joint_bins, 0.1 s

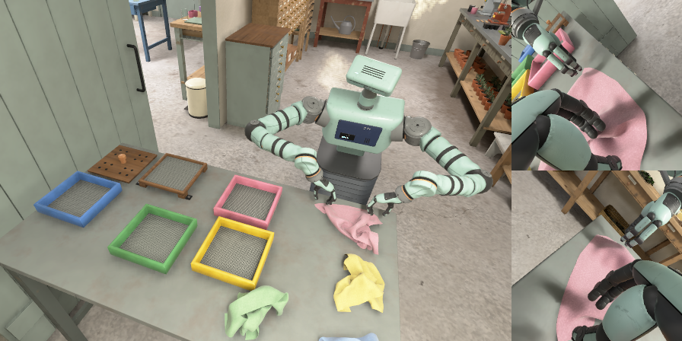R joints 87 61 -57 106 124 -76 -6, 516 -80 43, -1 -2 -100, 4 100 -2, 32, tips 12 17 105, 18 62 106, 3 62 105. L joints 76 64 -44 108 125 -84 -4, 517 129 50, 0 2 -100, -9 100 2, 32, tips 12 -17 104, 18 -61 105, 4 -62 105. Torso joints 110. Base. Camera 1404 -91 858, -74 -22 -63, -32 94 4

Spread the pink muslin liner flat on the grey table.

126 127 128 128 126 130 127 102 128 128 128 128 128 128 128 128 128 125 127 128 128 125 130 126 100 128 128 128 128 128 128 128 128 128 128 128 128 128
